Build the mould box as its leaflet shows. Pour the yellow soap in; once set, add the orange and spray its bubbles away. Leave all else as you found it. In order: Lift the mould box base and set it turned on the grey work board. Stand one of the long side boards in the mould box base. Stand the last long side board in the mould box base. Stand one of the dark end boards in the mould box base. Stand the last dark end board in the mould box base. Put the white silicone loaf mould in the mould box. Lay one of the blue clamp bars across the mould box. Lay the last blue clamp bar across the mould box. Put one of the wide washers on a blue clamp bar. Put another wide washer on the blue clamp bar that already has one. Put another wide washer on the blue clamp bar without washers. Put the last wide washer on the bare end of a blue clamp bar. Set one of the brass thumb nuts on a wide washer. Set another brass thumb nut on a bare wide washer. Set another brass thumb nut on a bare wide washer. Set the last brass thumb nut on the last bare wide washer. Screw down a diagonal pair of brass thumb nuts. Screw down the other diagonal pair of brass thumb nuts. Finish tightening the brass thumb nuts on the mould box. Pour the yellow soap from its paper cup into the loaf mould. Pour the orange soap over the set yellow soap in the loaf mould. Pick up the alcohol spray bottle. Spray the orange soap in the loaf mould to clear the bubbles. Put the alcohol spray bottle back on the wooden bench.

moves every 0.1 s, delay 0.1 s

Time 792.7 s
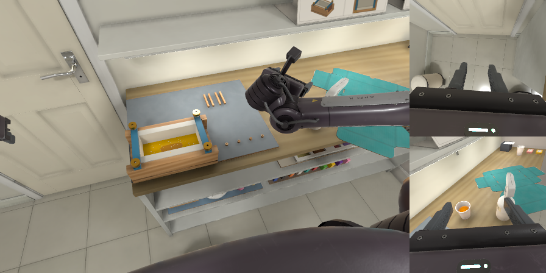C554 R569599379563534570575500433096e607555304 L374603322465587534592526528039e372535230 E484554

hold
hold
hold
hold
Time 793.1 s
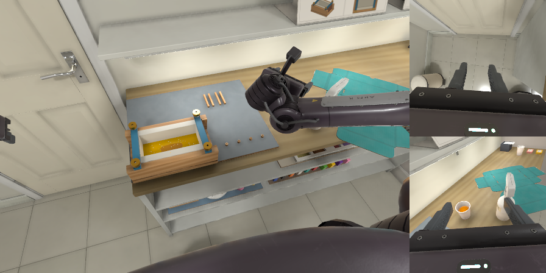C554 R569599379563534570575500433096e607555304 L374603322465587534592526528039e372535230 E484554

hold
hold
hold
hold
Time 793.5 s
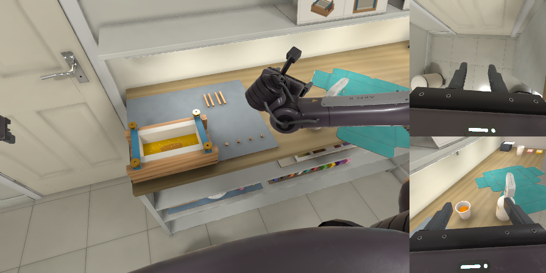C554 R569599379563534570575500433096e607555304 L374603322465587534592526528039e372535230 E484554

hold
hold
hold
hold
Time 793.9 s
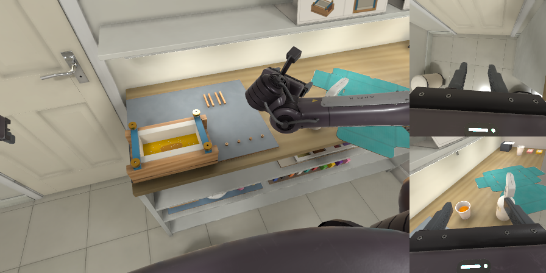C554 R569599379563534570575500433096e607555304 L374603322465587534592526528039e372535230 E484554

hold
hold
hold
hold
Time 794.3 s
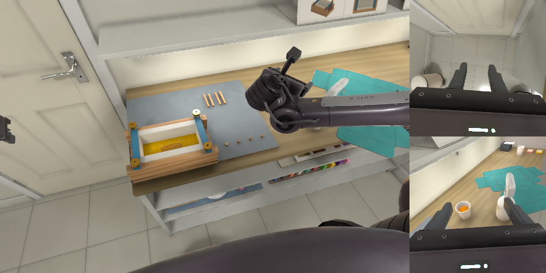C554 R569599379563534570575500433096e607555304 L374603322465587534592526528039e372535230 E484554

hold
hold
hold
hold
